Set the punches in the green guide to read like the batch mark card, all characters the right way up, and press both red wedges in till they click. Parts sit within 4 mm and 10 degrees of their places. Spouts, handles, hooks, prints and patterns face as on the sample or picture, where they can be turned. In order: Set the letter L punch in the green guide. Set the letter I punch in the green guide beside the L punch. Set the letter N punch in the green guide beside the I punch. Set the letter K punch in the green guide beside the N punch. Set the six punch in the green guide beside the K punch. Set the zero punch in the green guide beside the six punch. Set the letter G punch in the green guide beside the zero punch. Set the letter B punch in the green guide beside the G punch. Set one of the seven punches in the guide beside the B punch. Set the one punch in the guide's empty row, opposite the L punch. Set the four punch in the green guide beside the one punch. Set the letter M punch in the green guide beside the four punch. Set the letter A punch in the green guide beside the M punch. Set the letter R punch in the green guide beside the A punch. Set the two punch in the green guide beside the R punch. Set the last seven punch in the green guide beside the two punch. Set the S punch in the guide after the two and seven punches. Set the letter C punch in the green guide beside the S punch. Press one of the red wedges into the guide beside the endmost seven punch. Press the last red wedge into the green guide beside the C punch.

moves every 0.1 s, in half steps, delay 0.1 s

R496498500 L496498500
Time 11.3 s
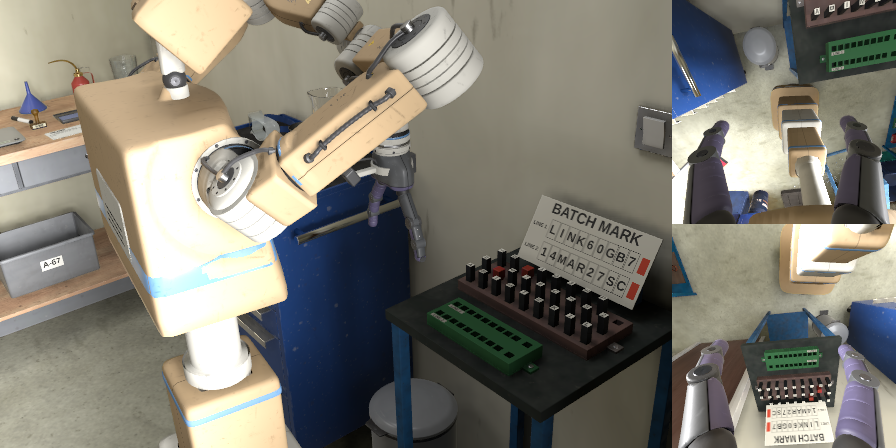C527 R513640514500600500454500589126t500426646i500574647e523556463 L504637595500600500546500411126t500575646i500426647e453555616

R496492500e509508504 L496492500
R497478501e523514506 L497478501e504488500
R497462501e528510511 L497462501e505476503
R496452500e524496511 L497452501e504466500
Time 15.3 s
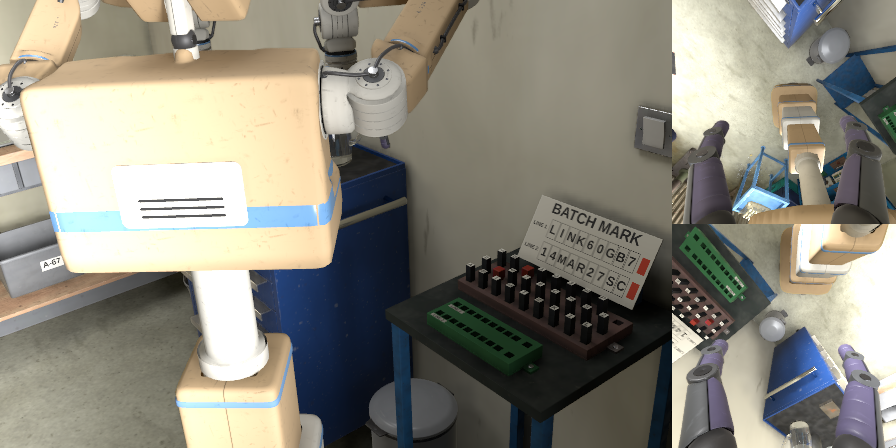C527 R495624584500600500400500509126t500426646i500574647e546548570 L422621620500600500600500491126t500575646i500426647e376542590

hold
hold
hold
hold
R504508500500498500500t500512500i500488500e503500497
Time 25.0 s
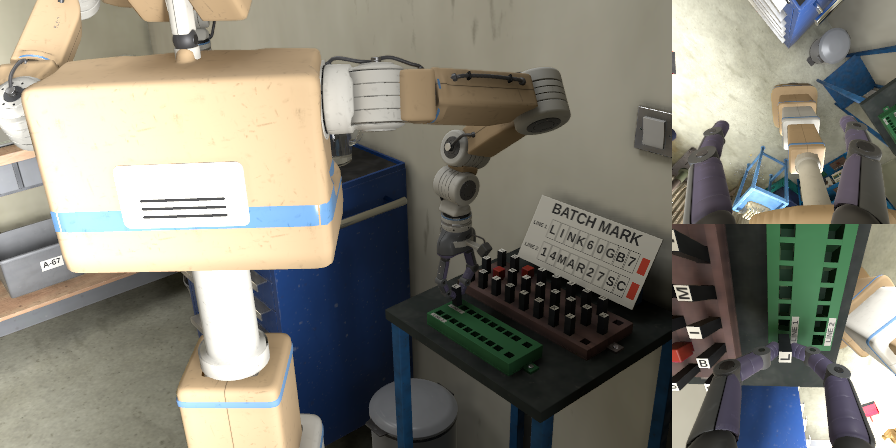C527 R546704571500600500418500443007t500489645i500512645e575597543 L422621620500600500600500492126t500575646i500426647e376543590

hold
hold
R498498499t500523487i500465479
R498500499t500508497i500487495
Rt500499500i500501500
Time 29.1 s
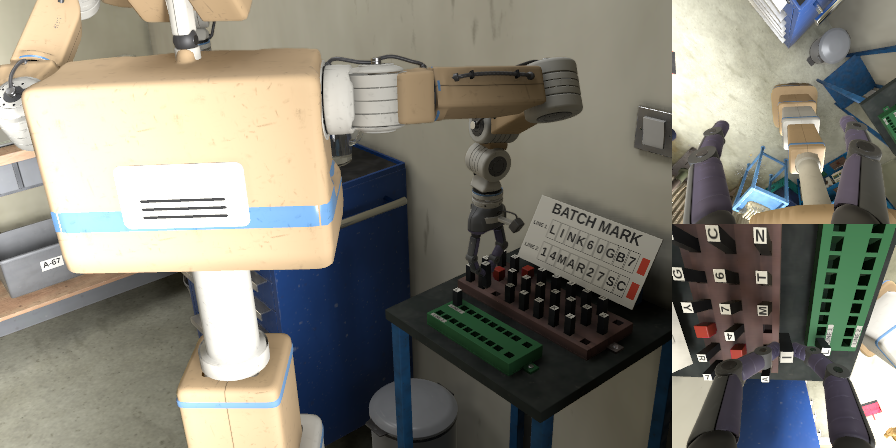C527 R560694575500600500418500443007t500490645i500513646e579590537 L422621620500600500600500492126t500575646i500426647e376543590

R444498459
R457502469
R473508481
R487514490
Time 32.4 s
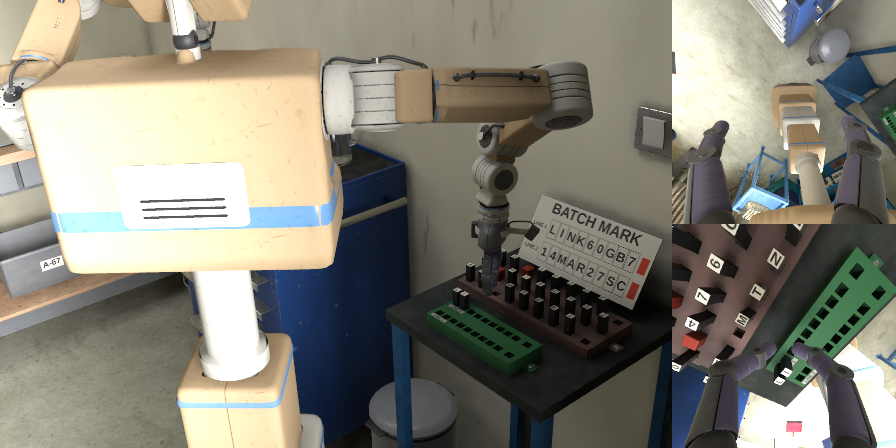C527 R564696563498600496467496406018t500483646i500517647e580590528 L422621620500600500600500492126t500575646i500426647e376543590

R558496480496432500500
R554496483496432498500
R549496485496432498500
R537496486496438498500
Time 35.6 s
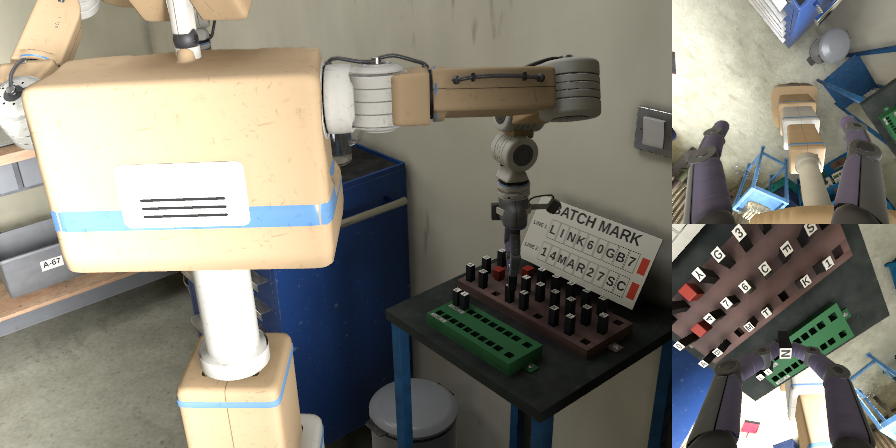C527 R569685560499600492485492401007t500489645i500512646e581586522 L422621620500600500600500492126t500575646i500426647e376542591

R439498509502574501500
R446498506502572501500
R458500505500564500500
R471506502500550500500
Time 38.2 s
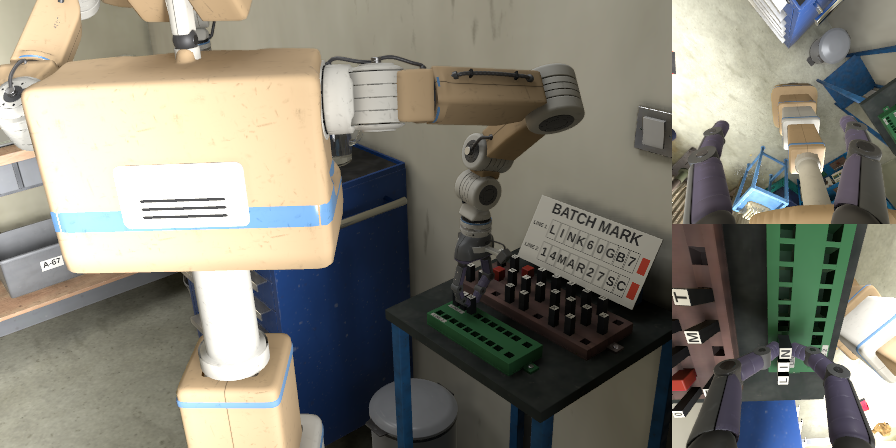C527 R552703563495600496418494442007t500489645i500513646e578594535 L422621620500600500600500492126t500575646i500426647e376543590

R498490499t500496500i500504500
R499478497
R502466496
R512466492t500498500
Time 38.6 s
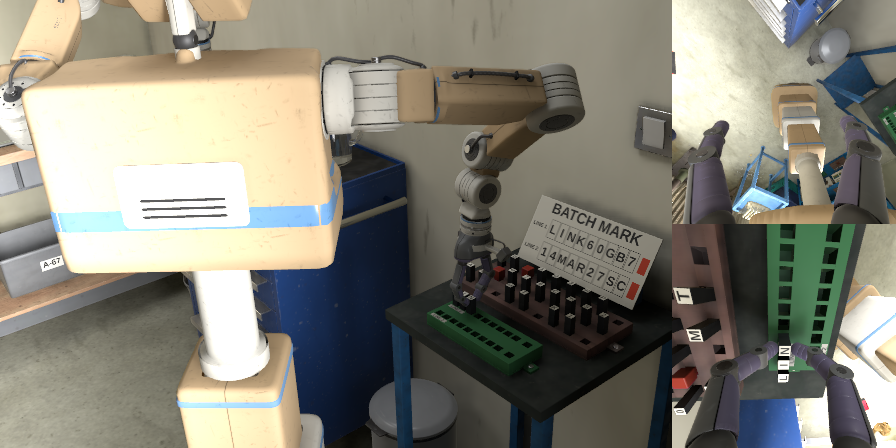C527 R552702563495600496419494442015t500485645i500516646e579593534 L422621620500600500600500492126t500575646i500426647e376543590

R529474485501500498500t500498500i500501500
R552484478
R573494472502500496500i500501500
R581498467503500497500t500499500
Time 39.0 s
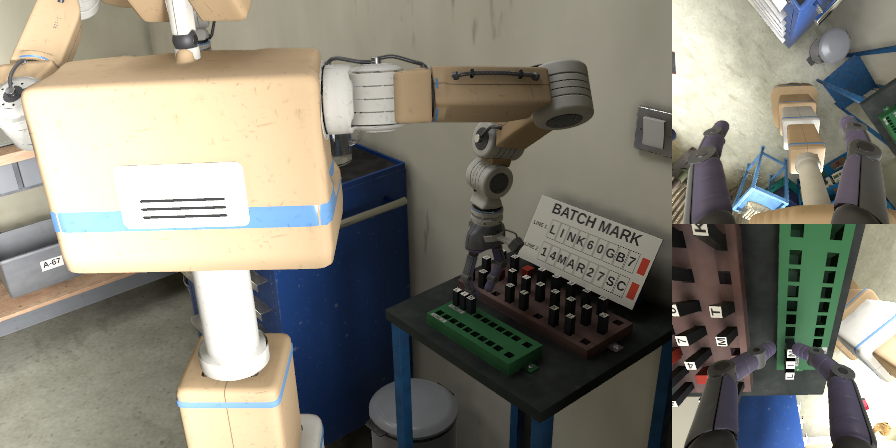C527 R559696561496600497419495442018t500482645i500517646e581590526 L422621620500600500600500492126t500575646i500426647e376543590

R587496465504500495500
R584496466
R579496468502500496500
R562498476502502496500
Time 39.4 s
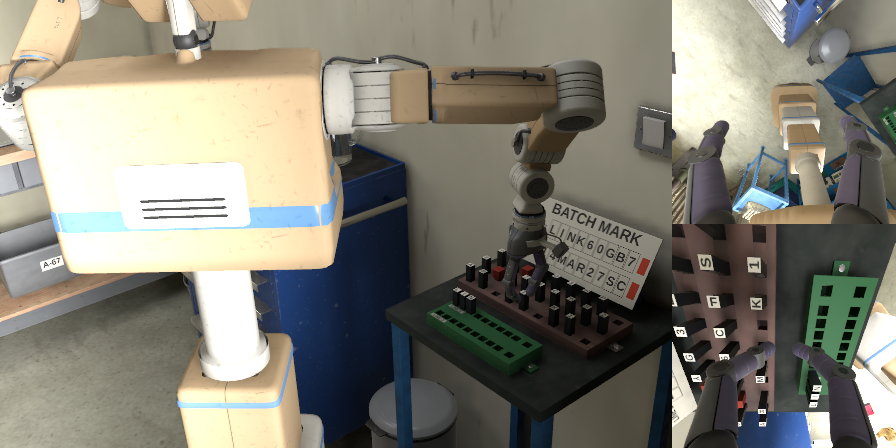C527 R579696554498600499418498442020t500481645i500518646e581587516 L422621620500600500600500492126t500575646i500426647e376543590

R546502482502502496500
R526520488502500496500
R510538493
R501536498
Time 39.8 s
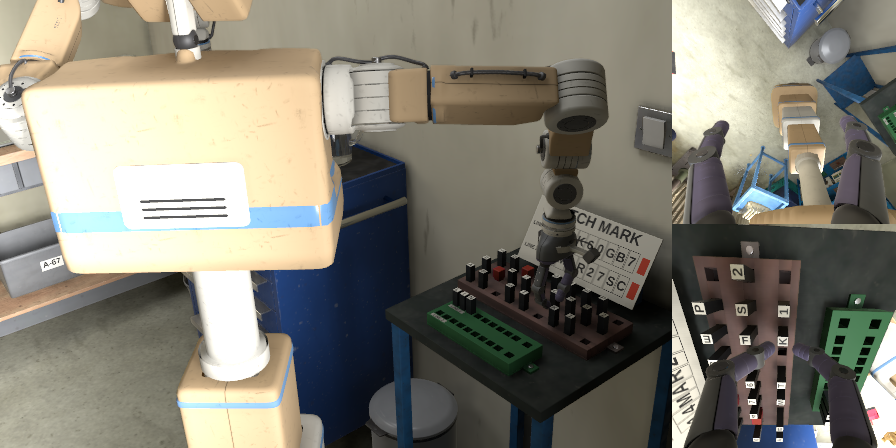C527 R590699550499600500418500443020t500481645i500518646e581587514 L422621620500600500600500492126t500575646i500426647e376543590

R498524499
R497512497
hold
hold
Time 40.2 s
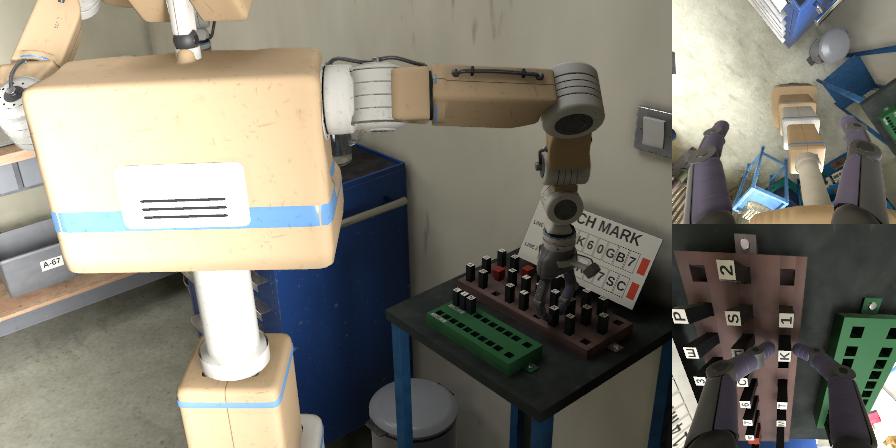C527 R590705550500600500418500443020t500481645i500518646e581589518 L422621620500600500600500492126t500575646i500426647e376543590

hold
Rt500504501i500496501
hold
Rt500504500i500496500
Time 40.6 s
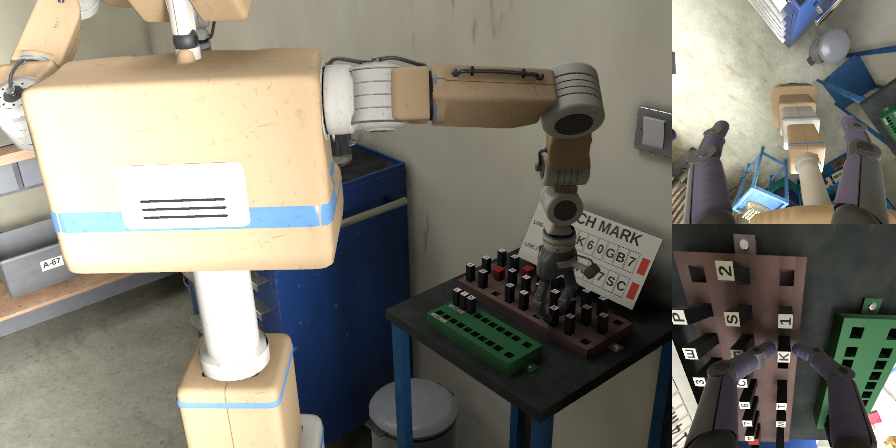C527 R590705549500600500418500443017t500483646i500516647e581589518 L422621620500600500600500492126t500575646i500426647e376543590

Rt500506500i500494500
Rt500506500i500494500
Rt500506497i500491496
Rt500518490i500472484
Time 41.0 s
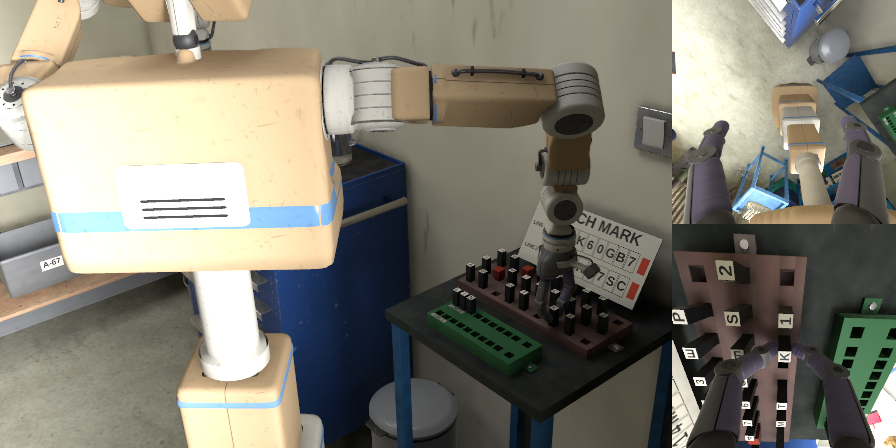C527 R590705549500600500418500443010t500487647i500514648e581589518 L422621620500600500600500492126t500575646i500426647e376543590

Rt500528482i500458470
R496494498t500532479i500455466
R496478498
R496462498
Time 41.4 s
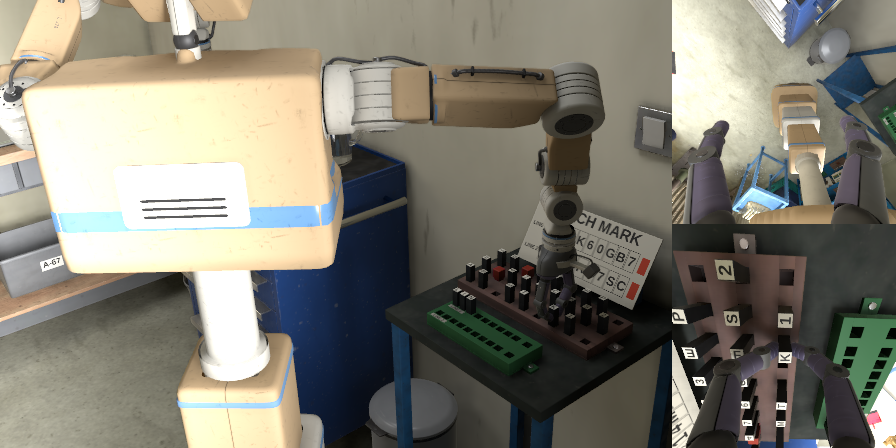C527 R590705550500600500418500443007t500489645i500512646e581589518 L422621620500600500600500492126t500575646i500426647e376543590

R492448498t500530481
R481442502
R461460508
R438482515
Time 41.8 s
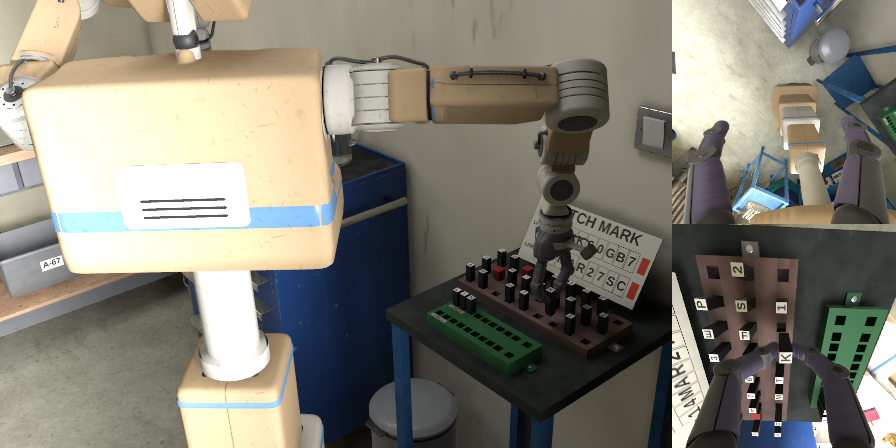C527 R587695550500600501418501443007t500489645i500512646e581586512 L422621620500600500600500492126t500575646i500426647e376543590

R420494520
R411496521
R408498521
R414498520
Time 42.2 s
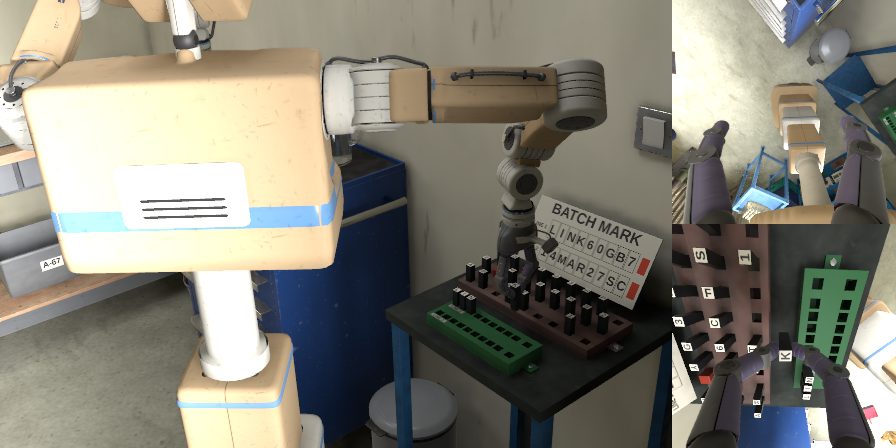C527 R570694555501600500418501443000t500492644i500508645e581586515 L422621620500600500600500492126t500575646i500426647e376543590

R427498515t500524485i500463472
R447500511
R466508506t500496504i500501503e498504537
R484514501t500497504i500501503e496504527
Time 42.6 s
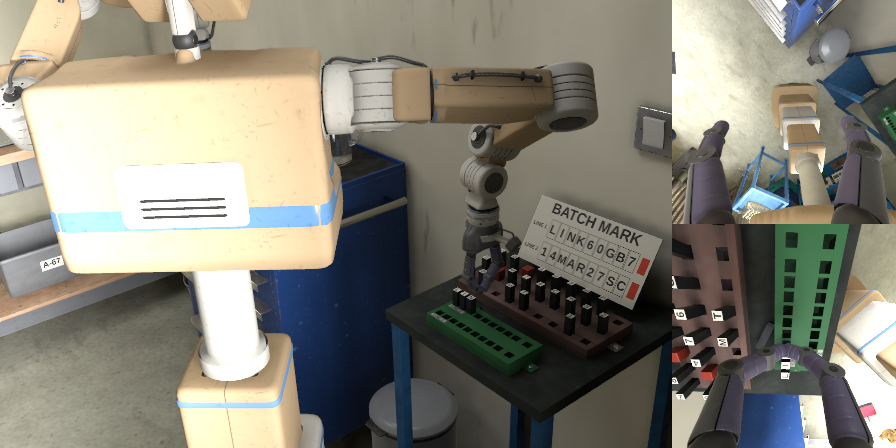C527 R556694558500600500418500443000t500495642i500505644e581590524 L422621620500600500600500492126t500575646i500426647e376543590

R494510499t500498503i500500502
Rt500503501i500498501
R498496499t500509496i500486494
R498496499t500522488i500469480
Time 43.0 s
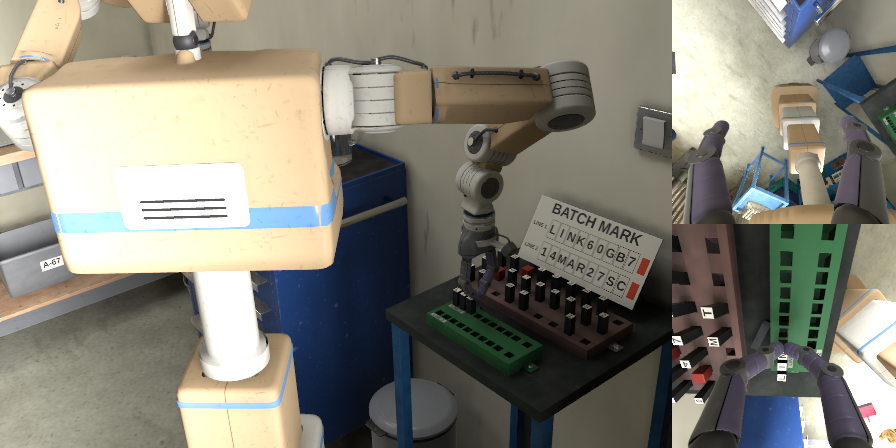C527 R555697559500600500418500443000t500493646i500507647e580590527 L422621620500600500600500492126t500575646i500426647e376543590

Rt500519489i500471482
Rt500511494i500482490
Rt500506496i500488494
R498494499502492501500t500497499i500498498
R500492500504480502500t500479501i500520501
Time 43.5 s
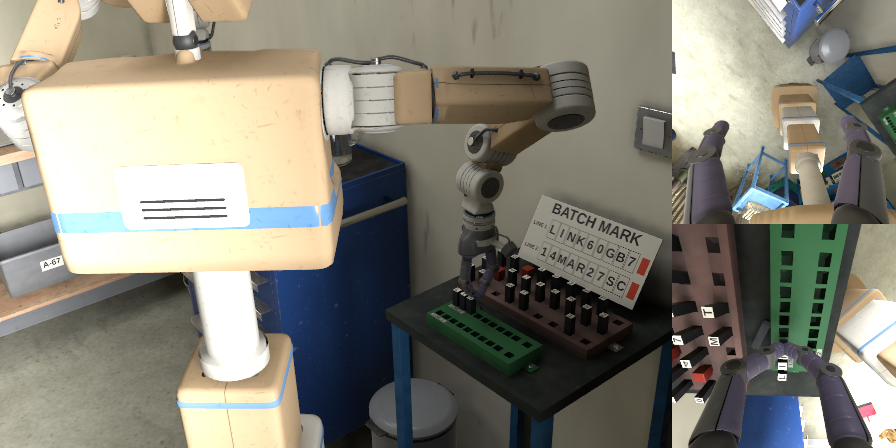C527 R555697559500600500419500442000t500493645i500505646e580590527 L422621620500600500600500492126t500575646i500426647e376543590

R502494501505470504500t500471501i500536501
R503496503506462505500t500468500i500536501
R506498507506458507500t500481500i500523500
R509498509506456507500
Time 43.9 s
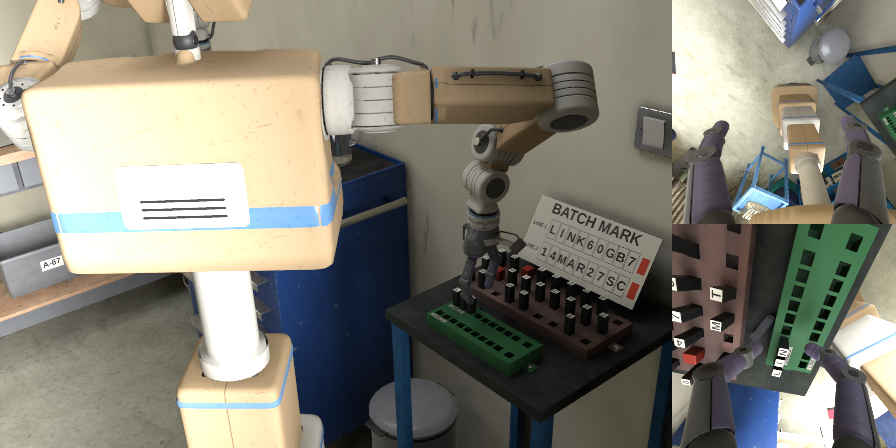C527 R556696560496600504435500424057t500462646i500536648e581589524 L422621620500600500600500492126t500575646i500426647e376543590

R510496511506456507500t500498500
R511496514505458509500
R513496515505456509500
R511496514503456508500i500500499
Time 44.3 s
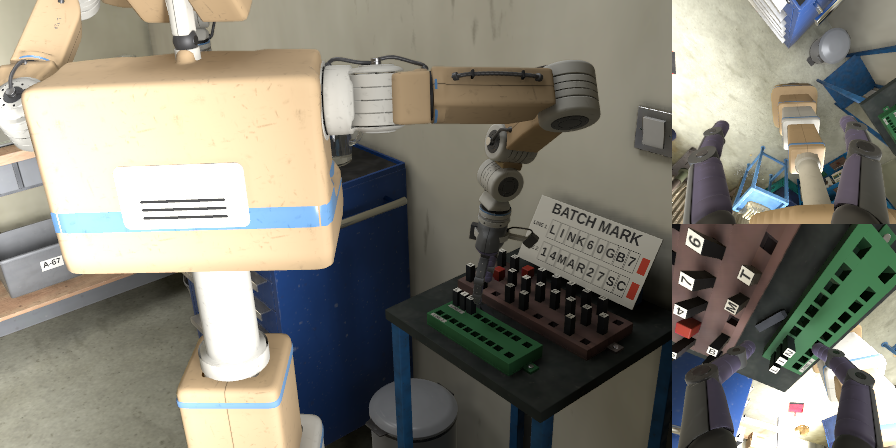C527 R558696563488599505464500407067t500458646i500541647e581589522 L422621620500600500600500492126t500575646i500426647e376543590

R509496513503456508500t500501500i500499499
R510498511503458508500
R507498508500458509500
R506496507498456508500
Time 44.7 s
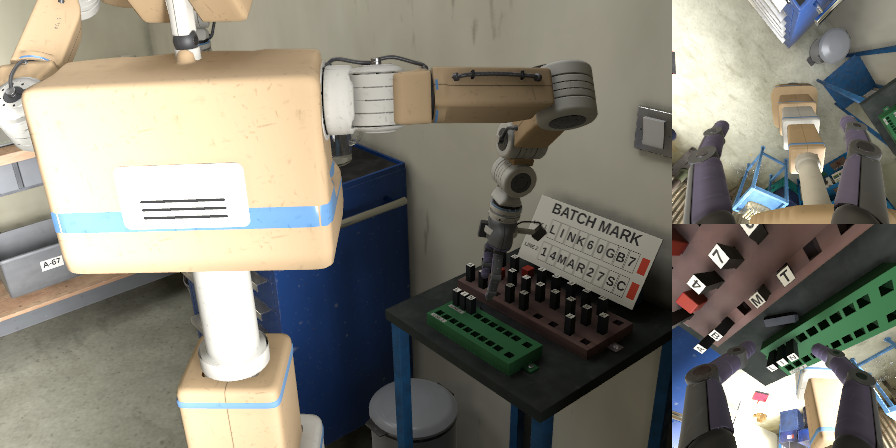C527 R561696566480598501496500400065t500459646i500540646e581589525 L422621620500600500600500492126t500575646i500426647e376543590

R506498507498458508500
R502502505498460508500
R501514503500472504500
R504528502499484502500e489510537
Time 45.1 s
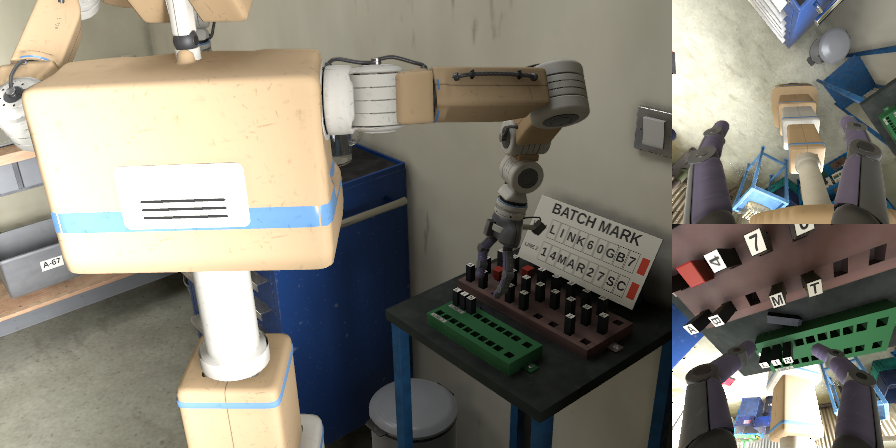C527 R562697568475597493527500404065t500459646i500540646e580591532 L422621620500600500600500492126t500575646i500426647e376543590

R502546501
R500556500
R495554496
R494538495
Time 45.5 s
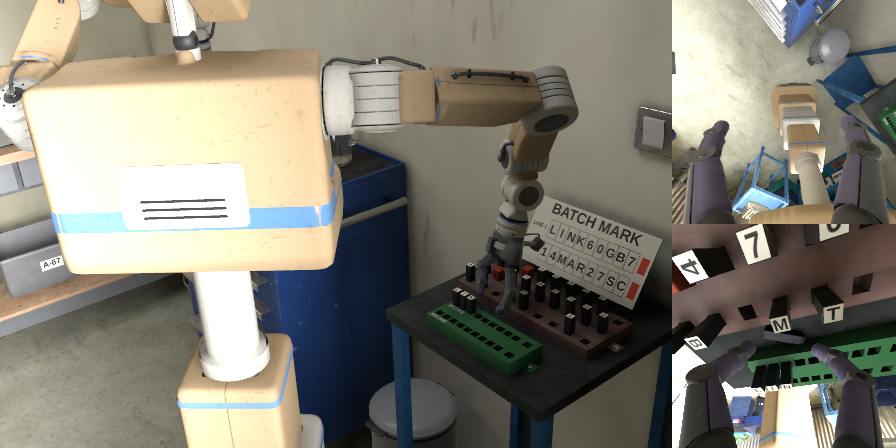C527 R563708568474596491531499405065t500459646i500540646e577595539 L422621620500600500600500492126t500575646i500426647e376543590

R495526496
R497516497
R497506497
hold
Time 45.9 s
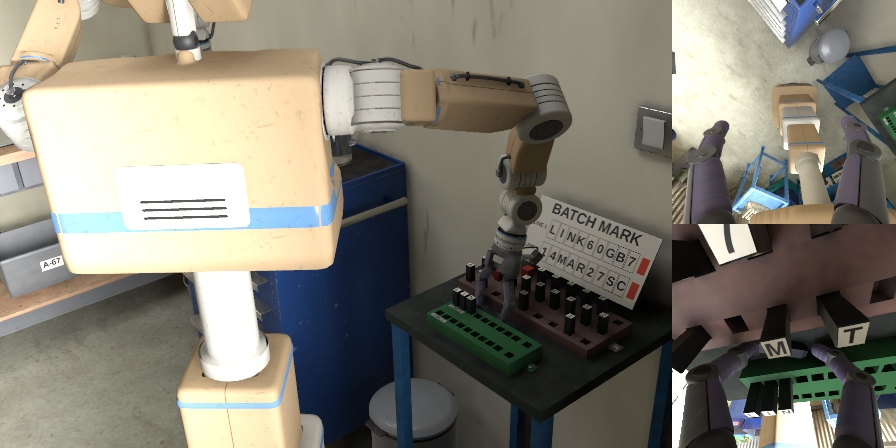C527 R562714568475596491531500405065t500459646i500540646e575599542 L422621620500600500600500492126t500575646i500426647e376543590

hold
R496498498t500505500i500495500
R496496498
R498482499t500505500
R500464500t500505500i500495500
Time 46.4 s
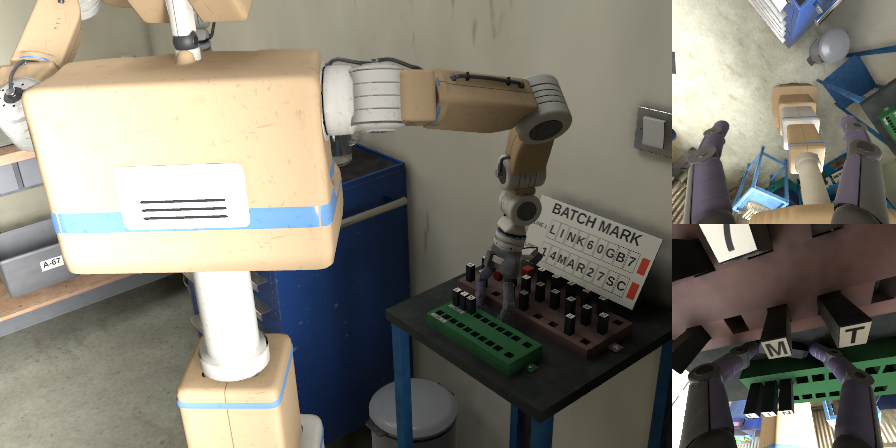C527 R562714568475596491531500405058t500462646i500537646e575600542 L422621620500600500600500492126t500575646i500426647e376543590

R498448499t500505500i500495500
R500442496500506500500t500505500i500495500
R498460490500522500500t500505500i500495500
R498484486499538502500t500505500i500496500
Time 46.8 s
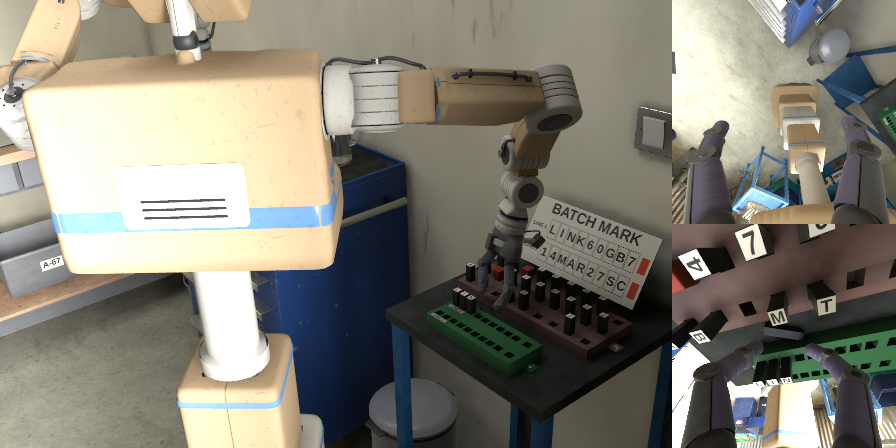C527 R563704568475597493527500404048t500468646i500532646e578594537 L422621620500600500600500492126t500575646i500426647e376543590

R498494477499554502500t500505500i500496500
R496496470500564500500t500505500i500496500
R496498465500570500500t500505500i500496500
R497498463502570501500t500505500i500496500
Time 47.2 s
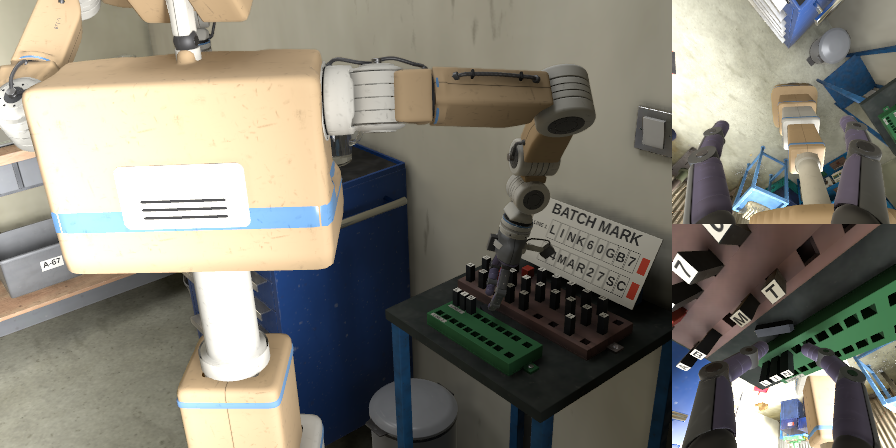C527 R562703563474596504484500401037t500474646i500528646e580592527 L422621620500600500600500492126t500575646i500426647e376543590

R497496463502570501500t500505500i500496500
R497496463500570500500t500505500i500496500
R497496463500570500500t500505500i500496500
R497496463500572500500t500505500i500496500
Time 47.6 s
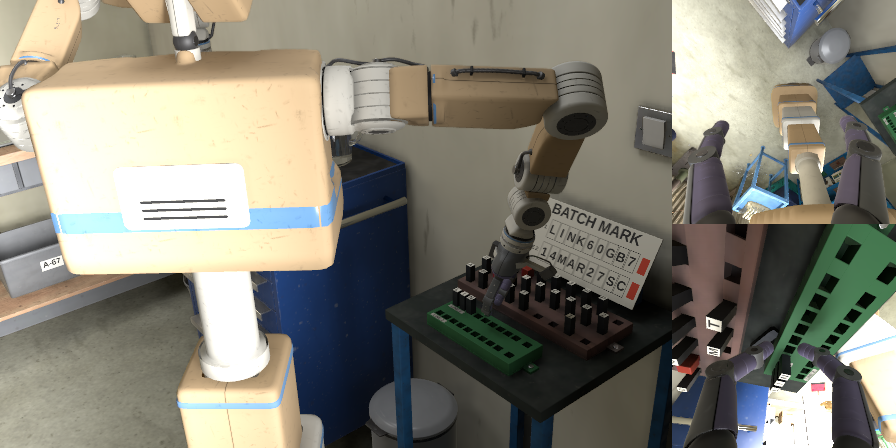C527 R562703555480596517436500423026t500480646i500523646e581588515 L422621620500600500600500492126t500575646i500426647e376543590

R497498463500572500500t500505500i500496500
R497498463500572500500t500505500i500496500
R497496463502572501500t500505500i500502500
R498496466501570498500t500505500
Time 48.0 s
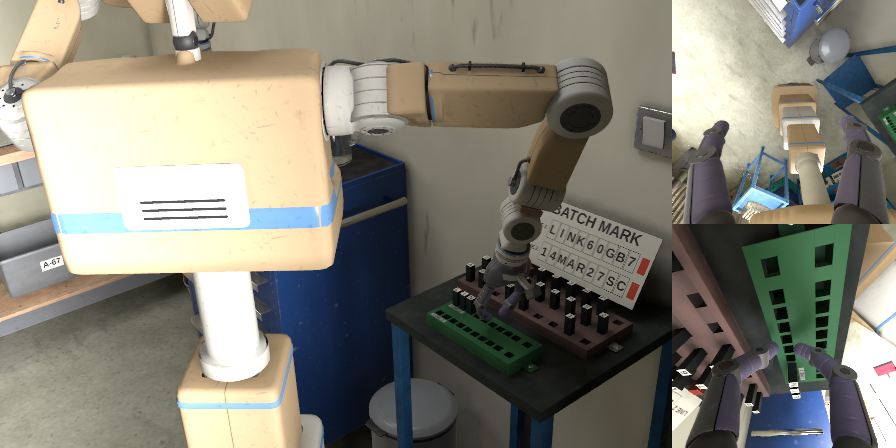C527 R563703548491596525405500468016t500486646i500519646e581585508 L422621620500600500600500492126t500575646i500426647e376543590

R496498465500568500500t500505500
R496498465500570500500t500505500e502502505
R497498468500572500500t500505500e505504513
R496498471500568500500t500503499i500495499e504508515
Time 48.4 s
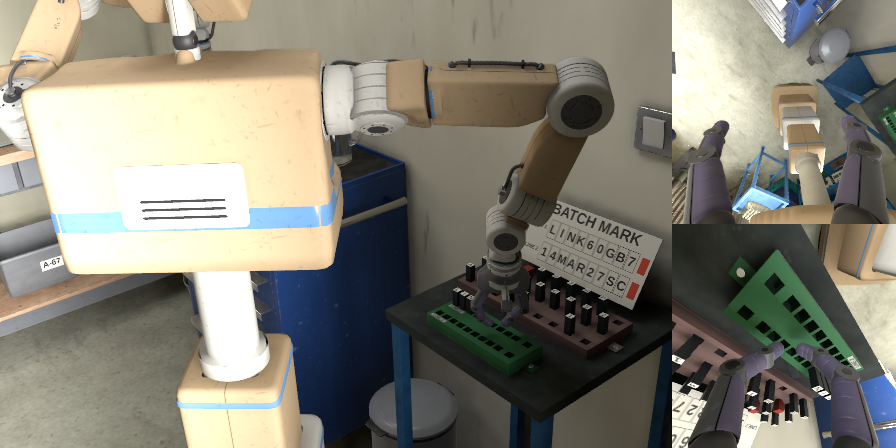C527 R563703541506597525402500522013t500493646i500522646e580584507 L422621620500600500600500492126t500575646i500426647e376543590

R496498476500566500500t500506496i500487496
R496498480500562500500t500501500i500496500
R497502488501546498500i500498501
R497508492501530498500i500500502
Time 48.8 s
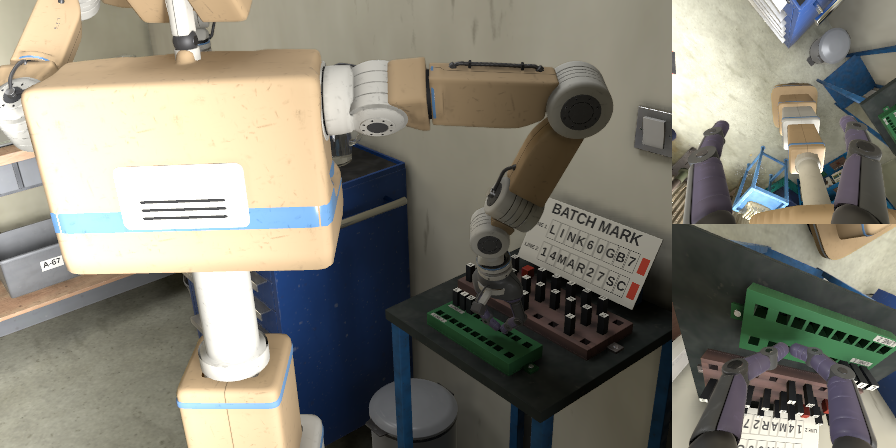C527 R563703536517596520424500565001t500497644i500515645e581586509 L422621620500600500600500492126t500575646i500426647e376543590

R498516495500516500500i500498501
R498520495i500496500
R497512497i500496500
Ri500496500
